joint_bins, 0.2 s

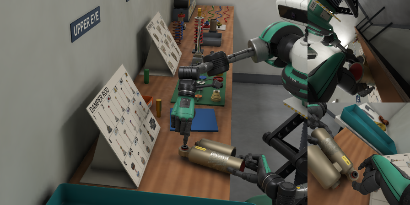R joints 86 11 -65 67 71 -66 -9, 627 79 79, 1 0 -100, 53 85 0, 22, tips 15 25 124, 14 80 127, 6 43 74, -10 40 66, -21 39 60. L joints 26 37 -2 76 -55 95 1, 523 236 31, 63 -78 0, 78 63 3, 49, tips 14 -14 124, 24 -78 125, 6 -77 126, -10 -43 56, -22 -42 51. Torso joints 172. Base. Camera 1161 1252 767, -30 -87 -40, -94 33 0

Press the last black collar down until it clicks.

138 126 133 126 132 118 129 88 128 121 128 129 127 127 128 128 128 128 128 128 128 128 128 134 125 122 126 125 125 132 89 129 128 127 128 128 128 128 128 128 128 128 128 128 128 128 128 128 128 128
